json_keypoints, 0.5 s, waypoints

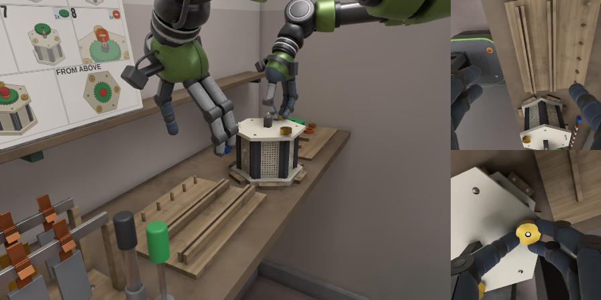R 523 19 138, 0 -2 -100, -20 -98 2, 11, tips 0 -15 144, 12 19 146, -12 9 144. L 474 402 202, -3 -21 -98, 99 -14 0, 99, tips 0 59 146, 12 -58 147, -12 -57 147. Base. Camera 175 740 351, 55 -75 -36, -81 -58 -3
{"right": {"points": [523.9, 22.2, 257.9, 526.6, 34.7, 137.6, 520.2, 4.1, 138.3], "thumb": [0.0, -14.6, 143.7], "index": [11.5, 18.8, 146.4], "middle": [-11.5, 8.7, 144.2]}, "left": {"points": [478.1, 427.6, 319.4, 533.4, 394.0, 202.1, 415.5, 411.0, 202.2], "thumb": [0.0, 58.7, 145.7], "index": [11.5, -57.6, 146.6], "middle": [-11.5, -57.5, 146.9]}, "base": [0.0, 0.0, 0.000]}

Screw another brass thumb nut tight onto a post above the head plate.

{"right": {"points": [527.7, 20.2, 260.6, 524.7, 36.4, 140.3, 531.6, -0.6, 141.0], "thumb": [0.0, -18.5, 144.1], "index": [11.5, 22.8, 146.7], "middle": [-11.5, 12.8, 144.4]}, "left": {"points": [478.4, 427.3, 319.3, 534.0, 393.7, 202.0, 415.5, 410.8, 202.0], "thumb": [0.0, 58.9, 145.7], "index": [11.5, -58.0, 146.5], "middle": [-11.5, -57.7, 146.8]}, "base": [0.2, -0.1, 0.000]}
